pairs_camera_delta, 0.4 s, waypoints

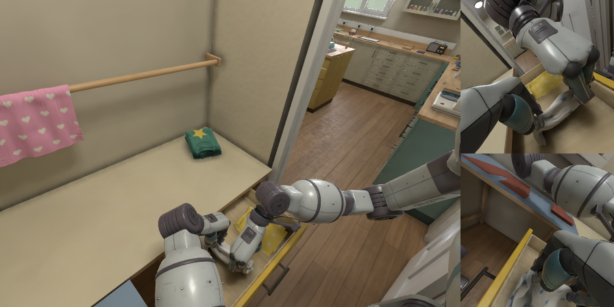R 36 362 739, -12 78 61, -69 38 -62, 0, tips 19 44 153, 30 61 154, 9 62 155. L -51 307 801, -6 75 66, -70 44 -57, 0, tips 23 -47 154, 31 -66 156, 6 -60 154. Base. Camera 1526, 12 -78 -61

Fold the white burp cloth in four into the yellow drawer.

R: position x=-7 y=+7 z=-4 rotation rx=+0.0 ry=-0.1 rz=+0.1 thumb thumb_x=+8 thumb_y=+39 thumb_z=-17 index index_x=-2 index_y=-25 index_z=-13 middle middle_x=-3 middle_y=-12 middle_z=-7 | L: position x=-8 y=+6 z=-5 rotation rx=-1.2 ry=-0.9 rz=+0.7 thumb thumb_x=+3 thumb_y=-41 thumb_z=-19 index index_x=-2 index_y=+27 index_z=-13 middle middle_x=+1 middle_y=+11 middle_z=-6 | base forward=+0 left=+0 turn_left=+0.0
